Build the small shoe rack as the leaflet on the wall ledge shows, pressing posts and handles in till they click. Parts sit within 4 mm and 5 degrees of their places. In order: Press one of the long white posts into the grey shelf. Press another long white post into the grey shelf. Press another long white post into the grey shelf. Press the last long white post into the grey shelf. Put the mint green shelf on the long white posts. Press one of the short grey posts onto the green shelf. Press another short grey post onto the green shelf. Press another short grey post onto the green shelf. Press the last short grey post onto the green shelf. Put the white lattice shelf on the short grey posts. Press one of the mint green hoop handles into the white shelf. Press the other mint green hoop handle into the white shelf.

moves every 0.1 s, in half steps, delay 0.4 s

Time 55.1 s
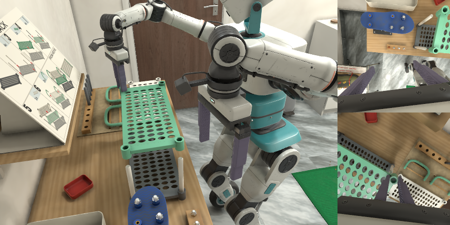C534 R446637500501600499448502585026e482575566 L523613370500600500462500593128e593572374

R500498500
hold
R500504500499500499500
R497512500500500500500
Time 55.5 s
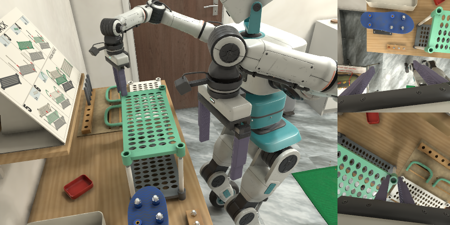C534 R446639497501600498448502585026e482576564 L523613370500600500462500593128e593572374

R497518500
R500518500
R500518500
R500518500
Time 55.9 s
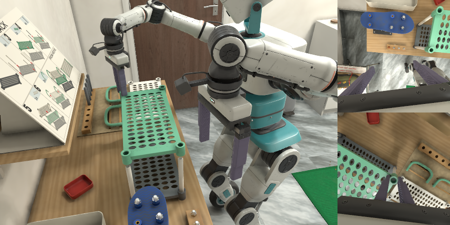C534 R446639497501600498448502585026e481576564 L523613370500600500462500593128e593572374

R501516499
R500514500
hold
hold
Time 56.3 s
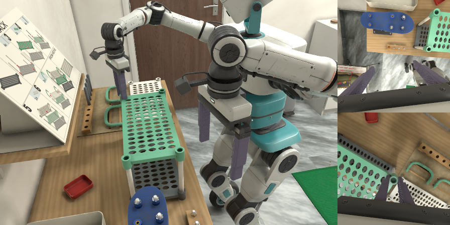C534 R446643497500600499448501585026e481578564 L523613370500600500462500593128e593572374

hold
R501500499500500500520
hold
hold
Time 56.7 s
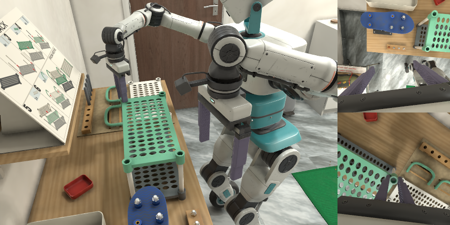C534 R446646497500600499448501585026e480579565 L523613370500600500462500593128e593572374

hold
hold
hold
R500472503e506482497
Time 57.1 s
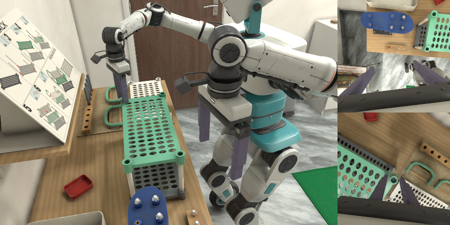C534 R446646497500600499448501585047e480579564 L523613370500600500462500593128e593572374

R500448508
R497454537497504508500
R492478572495510518500
R486502597493512524500
R481518607491512525486
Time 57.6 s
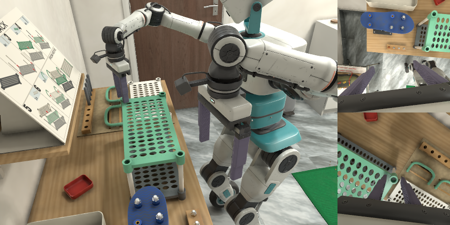C534 R446644497501600499448501585046e481578564 L523613370500600500462500593128e593572374

R467530604491514525500
R450534595491514525500
R433538587490514527500e541542577
R422540578490516530500e537540561
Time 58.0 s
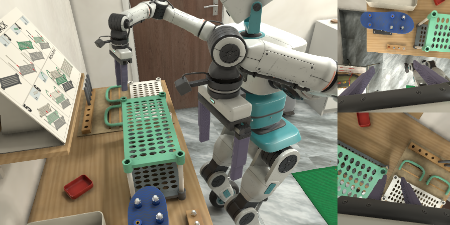C534 R445638508491600496452499588046e486576581 L523613370500600500462500593128e593572374

R414538569491516531500e530542549
R410538565492514530500e521538533
R406538563491514528500e517530523
R404538562491514528500
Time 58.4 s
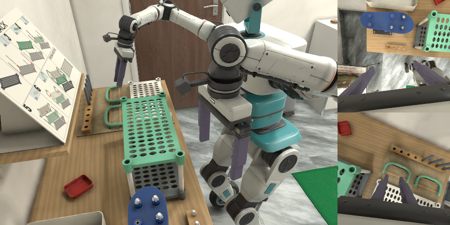C534 R434646533468594490463497593032e495585603 L523613370500600500462500593128e593572374

R408534561491512525500
R416532557493512524500
R434526544494510520500
R456518526494506514500
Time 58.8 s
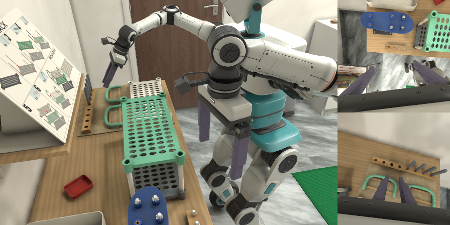C534 R414654547447584488474497597032e500593611 L523613370500600500462500593128e593572374

R477506514497504508500
R493500504
hold
hold
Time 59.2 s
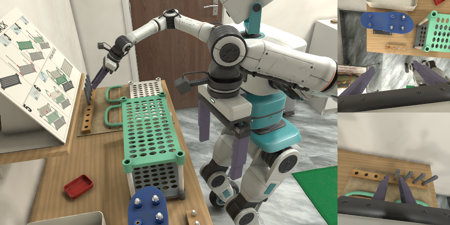C534 R398661559434574489482499598032e500598612 L523612370500600500462500593128e593572374

hold
R482518495
R463538494
R455546494
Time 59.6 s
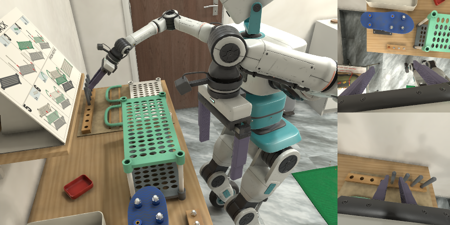C534 R393662561430571489484500599032e500599612 L523613370500600500462500593128e593572374

R456542492
R466534494e469506466
R475524497e481500474
R484512498
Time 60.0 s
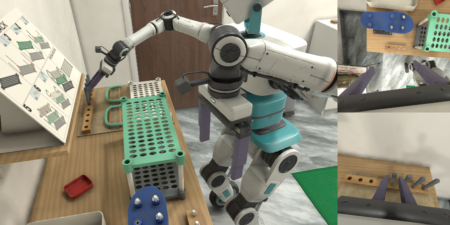C534 R389667560430571489484500599032e497599608 L523613370500600500462500593128e593572374

R494504500
hold
R501500501500500500468
hold
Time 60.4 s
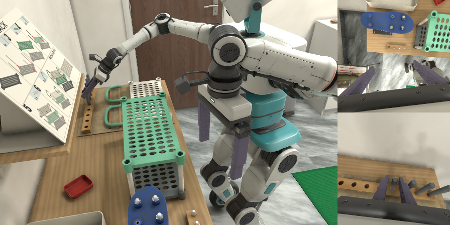C534 R382674559430571489484500599032e490600601 L523612370500600500462500593128e594572374

hold
hold
hold
hold
hold
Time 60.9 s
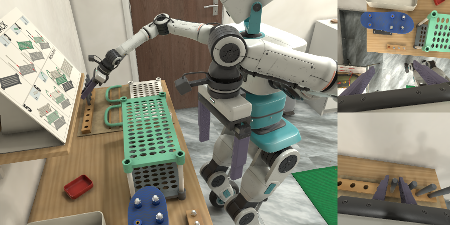C534 R381675559430571489484500599032e490601600 L523613370500600500462500593128e593572374

hold
R500470500
R501440499
R511422492500498500500
R523416483500494500500
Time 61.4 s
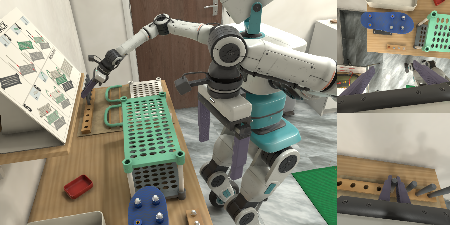C534 R381675559430571489484500599015e490601600 L523613370500600500462500593128e593572374

R546416467500486500500
R567418452501480499500
R577418445501478499500e533484532
R579420443499476499500e533484529
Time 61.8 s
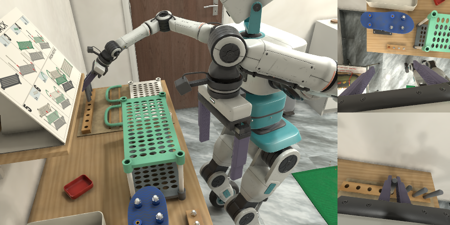C534 R382664558430570488484500599015e492598603 L523613370500600500462500593128e593572374

R580422445499476499500
R580422442500476500500
R582426435500476500500
R582432429500474497500
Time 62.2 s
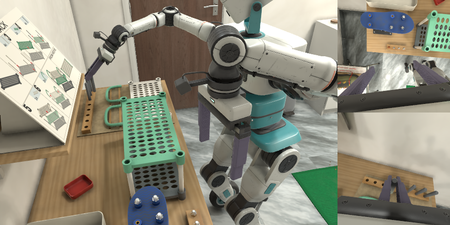C534 R397643548432570478469499595015e499594610 L523612370500600500462500593128e593572374

R581442419500474497500
R579454409499474499500e492472486
R577468401500474500500e486464477
R572478397500476500500
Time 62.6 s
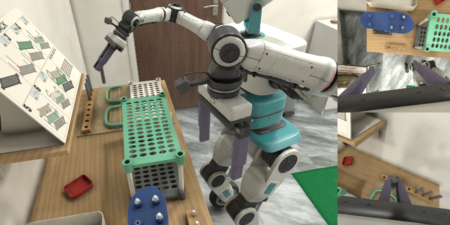C534 R415626534437570466452499588015e504592614 L523613370500600500462500593128e593572374

R568488392499476499500
R567494391499476499500
R567498391500476500500e471462447
R566498389500476500500e471460442
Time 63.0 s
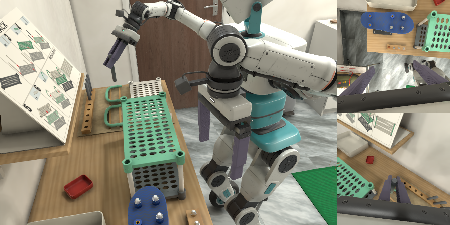C534 R433617514445571455436499577015e503586611 L523612370500600500462500593128e593572374

R566498389499476499500e470466434
R567498391499476499500e471470430
R567496391497476500500e476470423
R567496391499476501500e477474419
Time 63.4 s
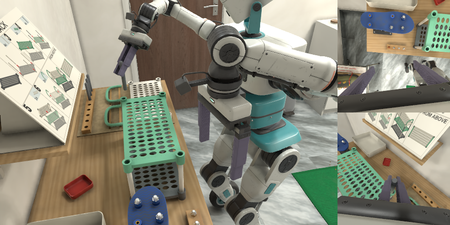C534 R448616490454571447424499565015e496578601 L523613370500600500462500593128e593572374

R565498392500476500500e480478413
R565498392499476499500e485482412
R565498392497478500500
R565496392499478501500
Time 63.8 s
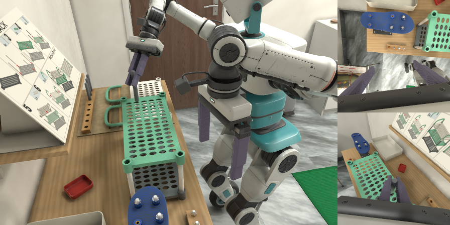C534 R463615466465571439413500550015e490570584 L523613370500600500462500593128e593572374

R567496394499476501500
R568498392497476500500
R565500395497476500500e509506405
R561504402500478500500
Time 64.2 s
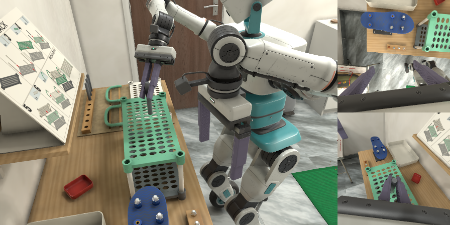C534 R477615442476571434406500534015e487566564 L523612370500600500462500593128e593572374

R551512417500484500500
R539524437497492500500
R526534455
R516538468
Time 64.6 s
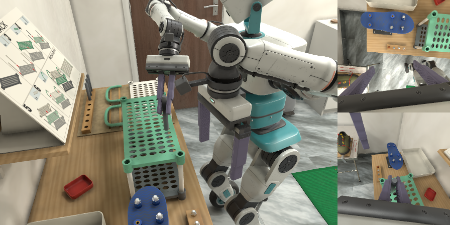C534 R490615421487571431402500518015e487567542 L523613370500600500462500593128e593572374

R507522482500500500500
R503508494
hold
hold
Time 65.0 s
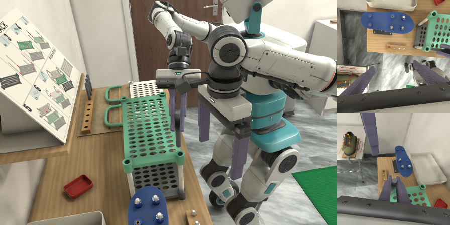C534 R500621405493571430401500511015e490570527 L523613370500600500462500593128e593572374

R499510504
R497520506
R497526503
R500528500
